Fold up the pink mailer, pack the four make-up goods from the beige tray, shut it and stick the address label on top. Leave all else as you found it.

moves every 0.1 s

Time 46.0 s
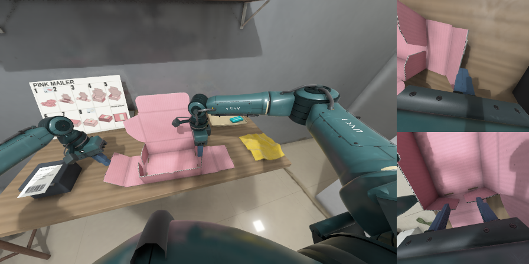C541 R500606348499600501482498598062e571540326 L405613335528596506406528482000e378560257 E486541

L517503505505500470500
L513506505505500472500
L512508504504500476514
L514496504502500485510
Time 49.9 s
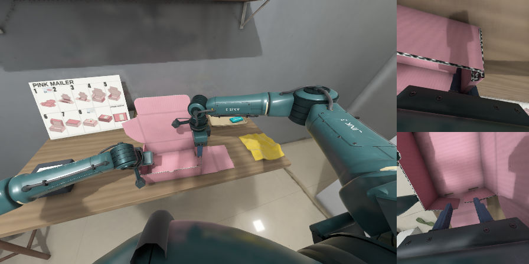C541 R500607347500600501482498598050e571540326 L440619341490585552402499481009e386563268 E486541

R501496500 L499518501e501504499
R500486500 L499525500499500500500
R499480502499500500497 L499530500
R499487502 L499530499
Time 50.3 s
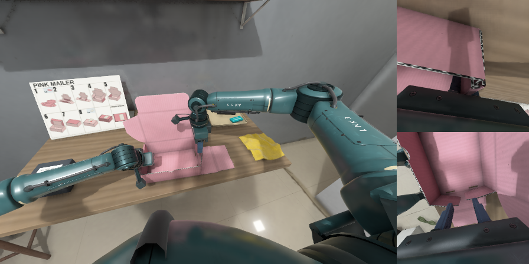C541 R500602347500600500481500598044e571538326 L440621342490585552402500482010e386564269 E486541

R499498503499501500497
hold
R499502503500500500497
R499501502
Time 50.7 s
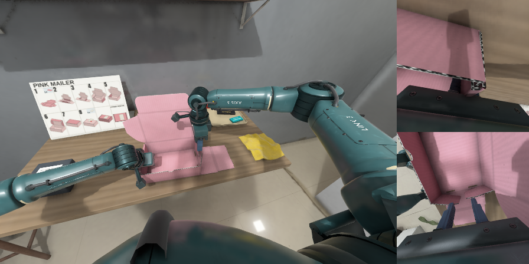C541 R500601347499600500482500598038e571538326 L440622341490585551402500482009e386564269 E486541

R500501502500500499497
hold
R499502503499500500497
hold
